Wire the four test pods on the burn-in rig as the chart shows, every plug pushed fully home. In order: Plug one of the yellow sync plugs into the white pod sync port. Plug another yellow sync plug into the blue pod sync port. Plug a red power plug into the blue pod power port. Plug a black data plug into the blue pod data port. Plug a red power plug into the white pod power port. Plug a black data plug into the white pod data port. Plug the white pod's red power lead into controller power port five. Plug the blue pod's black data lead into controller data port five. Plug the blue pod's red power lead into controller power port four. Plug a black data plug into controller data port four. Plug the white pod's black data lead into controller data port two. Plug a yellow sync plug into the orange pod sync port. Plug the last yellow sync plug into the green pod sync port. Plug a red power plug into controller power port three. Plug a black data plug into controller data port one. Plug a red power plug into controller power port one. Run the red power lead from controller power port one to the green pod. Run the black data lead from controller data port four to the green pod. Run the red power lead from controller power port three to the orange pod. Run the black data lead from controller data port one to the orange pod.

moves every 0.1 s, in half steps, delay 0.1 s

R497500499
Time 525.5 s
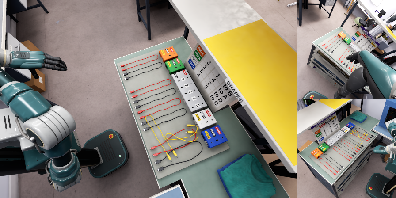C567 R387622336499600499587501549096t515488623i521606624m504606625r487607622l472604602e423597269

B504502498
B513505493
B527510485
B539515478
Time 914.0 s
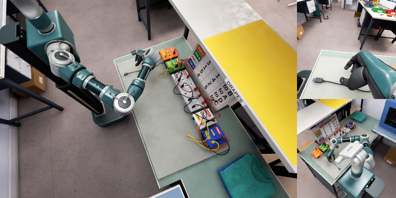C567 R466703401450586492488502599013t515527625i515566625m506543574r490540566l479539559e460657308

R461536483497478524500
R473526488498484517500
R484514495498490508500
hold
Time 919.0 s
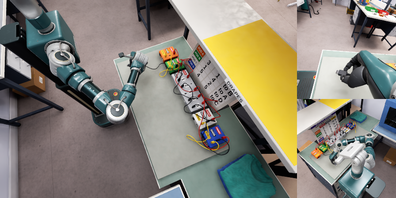C567 R459700400464593500506502600004t516533625i515561626m507545564r490543557l478542552e453652297

R565464540490538460500t501509498i502491497
R566468541490538460500t501510497i502489496
R568470541488538461500t501512496i502488496m500500499r500500499
R570474541486538462500t501514496i502487496l501500499
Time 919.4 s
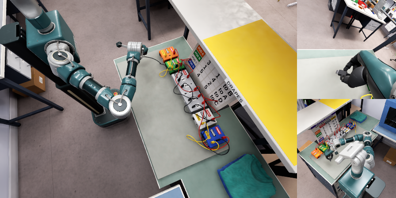C567 R474693407491600499533503594004t516533625i516560625m507545564r490543557l478542552e459648303

R575480546482538462500t501516495i502485495
R580490550476538465500t502517495i503484494
R582500551472538470500i503483494r500501499e545490612
R585506552470538471500
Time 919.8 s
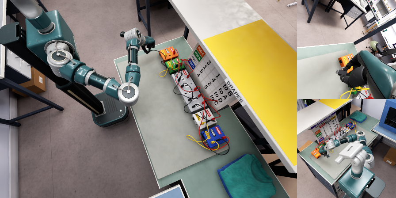C567 R491689416515598486557502582004t516534625i516560626m507545563r490543556l478542551e468648320

R588506552469538472500
R588510552469538472500
R587512551469538472500
R578520539470536473500e497494629
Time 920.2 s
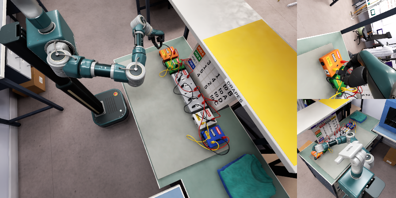C567 R510689426527588461578504563004t517534625i517560626m507545563r490543556l478542551e474646345

R564530526471532477500e489500613
R547544506474528482500
R529554491479522486500
R515554482485516493500
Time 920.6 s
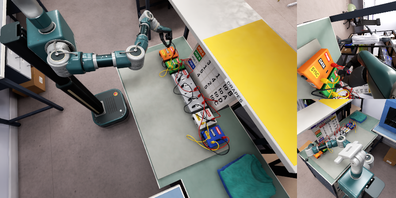C567 R525694431528574439591501542004t517534625i517560626m507545563r490543556l478542551e473646368

R507546483491510496500
R500532488495504498500t502511497i501488496
R499518494t501507498i500492498
R497506499r500500501l500500501
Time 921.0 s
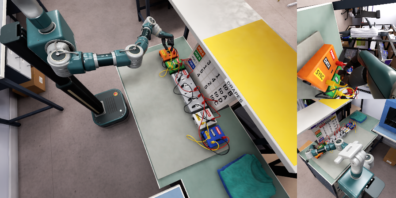C567 R527704427526568431594500535004t517533625i516560626m507545563r490543556l478542551e470651373

Ri501492497m500500501
Rr500499501
hold
R497500499
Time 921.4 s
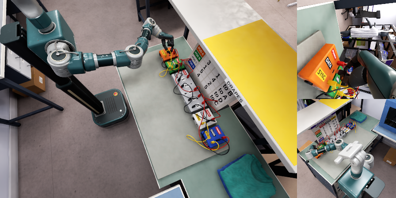C567 R527704427526567431594500535004t518533625i516560625m507544564r490543557l478542552e470651373

R497504499496496500500
R497508499494492501500
R496510500492490502500
R497508499492490502500
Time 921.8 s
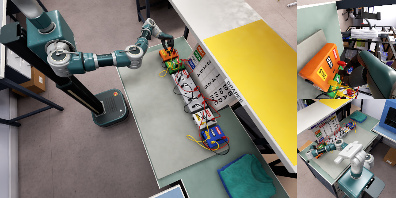C567 R527705427527566430593501538004t518533625i516560625m507545564r490542557l478542552e470651373

R497504499
R497500499498498501500
hold
hold
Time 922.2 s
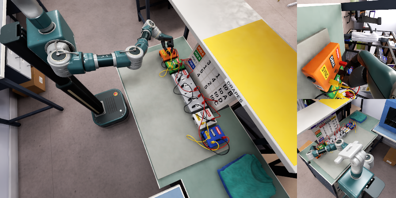C567 R527707426530564429591504542004t518533625i516560625m507545564r490542557l478542552e470652372

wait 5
R498498501500502500500
R498500501498504501500
R496504502
R496506502
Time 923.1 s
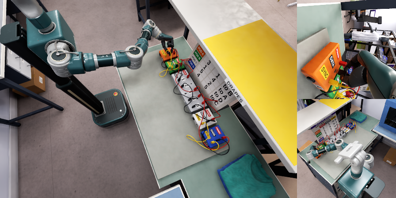C567 R527706426529564428591505540004t518533625i516560625m507545564r490542557l478542552e470652373

R498506501
R498504501
hold
Rt500510497i501490497
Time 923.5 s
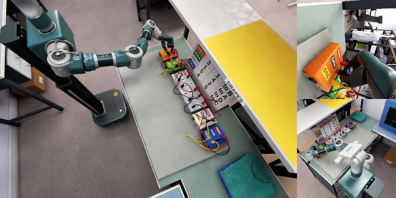C567 R527708427528563428592505540004t517533625i516560625m507545564r490542557l478542552e470652374

Rt500511497i501489497r500501499
Rt501513496i502487496m500500499
Rt501514496i502485495l500500499
Rt502518494i503481493
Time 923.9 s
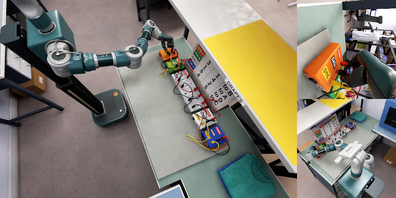C567 R527708427528563428591505540004t516533625i515560625m507545564r490543557l478542552e470652374

R496504500t503526490i505474489
R495506498500502500500t503527489i505474488
R495508498i505474488
R495510498500504500500t503527489
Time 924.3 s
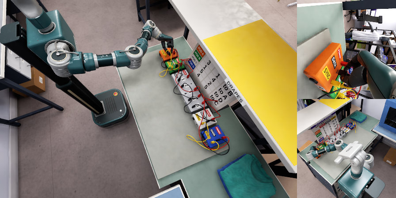C567 R527708427528563428592505540003t516534625i516559625m507544563r490543556l478542551e469653374

R495512498
R494514497
R494512497499502503500
hold
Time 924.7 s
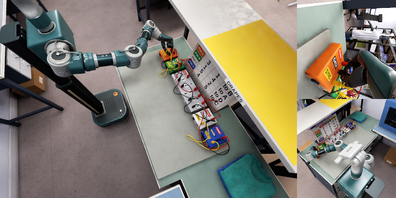C567 R527709427527563427592504538003t516534624i516560625m507544563r490543556l478542551e469653375

hold
hold
R494512494t505533485i507467483
R494514494t505534483i507465481
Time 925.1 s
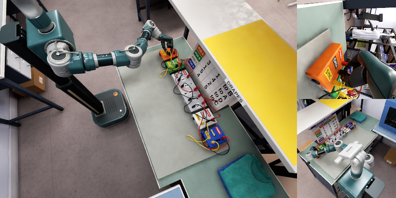C567 R527709427527563427592505538003t516535624i516560625m507544563r490543556l478542551e469653375

R494516494
R494518494m500501500
R493520492
R493520492
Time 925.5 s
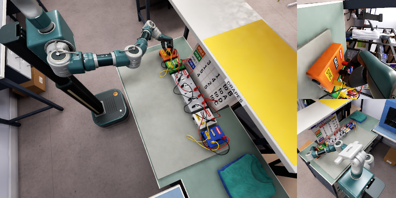C567 R527709427527563427592504538002t515535624i515560625m507545563r490543556l478542551e469654375

hold
Rt507533484
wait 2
R496504497t503517494i503481493
R498498501t499500500i500499500
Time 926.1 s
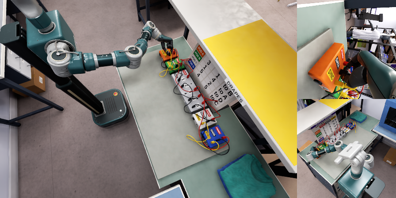C567 R527710427527563427592504538002t516536624i516561625m507545563r490543556l478542551e469654375

R499498503t500499500i500501500
Rt500499500i500501500
Rt500499499i500502499
R497498499t500499499i500502499
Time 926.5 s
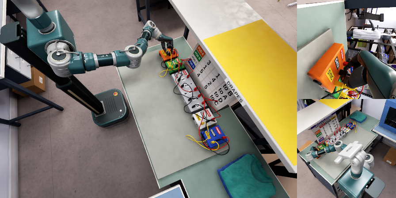C567 R527710427526563427593506537006t515532625i515563626m507545563r490543556l478542551e469654375

Rt500495500i500504500m500498503r500498503l501499503
Ri500502500m500499504r500499503l500499503
Rt500497500m500499507r500498507l501498506
Rt500499500l500499503
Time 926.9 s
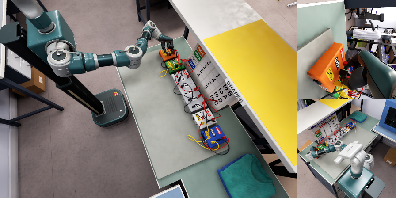C567 R527710427526563427593506537011t515529624i515566625m507544566r490542559l478541553e469654375

Rm499500502r500500503l500500503
Rt500499501m499500502r500500502l500500502
R496498502m500500502r500500502
R496494505t500498501m500500502
R494490510m500500502l501500501e499490514
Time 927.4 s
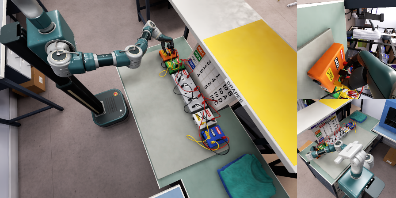C567 R527710427526563427593506538011t515529624i515566625m506543571r490541565l478540558e469654375

R489480517m500500502
R482470521t500498499i500502500m500500502
R469456515
R459446504t500498499i500502500
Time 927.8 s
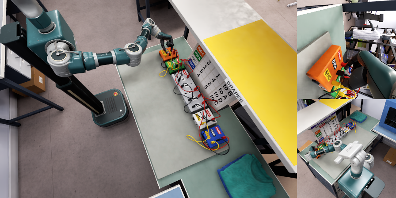C567 R525706430526563427593505538013t515527625i515566625m506543574r490541565l479540559e469651377

R448438488t500495500i500505500
R439436476t500496500i499504500
R433444466t500492500i499508500e515478457
R429454461t500497500i500503500e513480461
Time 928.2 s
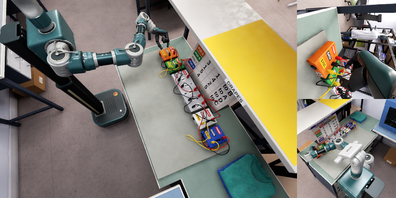C567 R515695428526564427592505538020t515523624i515571625m506543574r490541566l479540559e471647372

R424470462t500493500i500507500e510482465
R421478463t500497500i500502500e511450478
R420484462t500492500i500507500e510418485
R419486460t500497500i500502500
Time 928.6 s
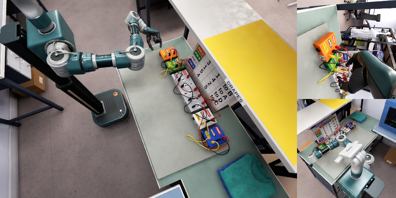C567 R501687420527564428592505538029t515516624i515578625m506543574r490541566l479540559e474641364

R419488460t500493500i500507500
R421490459498502501500t500498500i500502500e495414507
R429488461t500494500i500506500e491418509
R437490468t500498500i500501500e489440513
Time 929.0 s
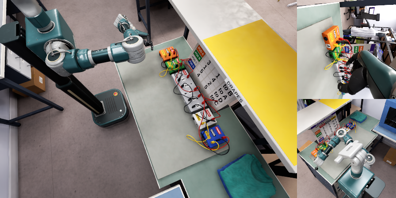C567 R485684412527564428592504538039t515510624i515584625m506543574r490541566l479540559e475623363

R454490478t500494500i500506500e491460509
R469494485t500490500i500511500e496478505
R483498493t500485500i500515500e497490504
Rt500485499i500514498e499498503
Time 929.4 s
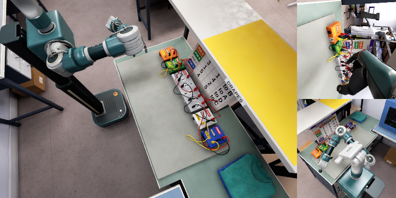C567 R475682406527563427592505538049t515503624i515591625m506543574r490541566l479540559e473614365

hold
hold
hold
hold
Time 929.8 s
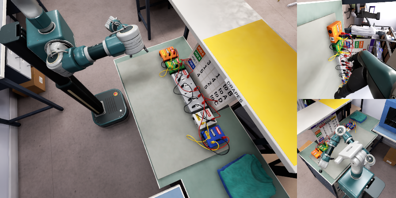C567 R474683406526563427593505537069t515488623i515602625m506543574r490541566l479540559e473614365

hold
R496500502
hold
hold
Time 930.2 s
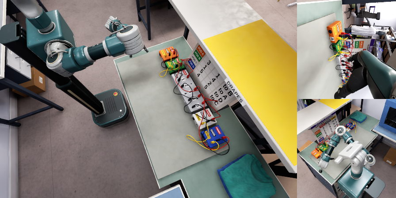C567 R474683406526563427593505537069t515488623i515601625m506543574r490541566l479540559e473614365

hold
hold
hold
hold
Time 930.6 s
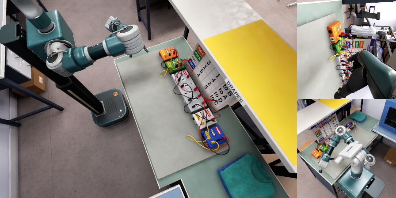C567 R474683406526563427593505537069t515488623i515601625m506543574r490541566l479540559e473614365

done
